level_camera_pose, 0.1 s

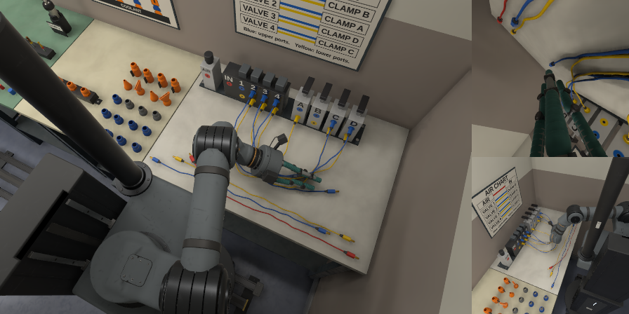R 200 922 330, 88 42 -20, -41 91 9, 27. Base. Camera 979, -4 91 41, 100 5 0
R550731332588542480459591509027 B500500500

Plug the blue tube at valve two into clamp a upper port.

R551733332588543478458590510027
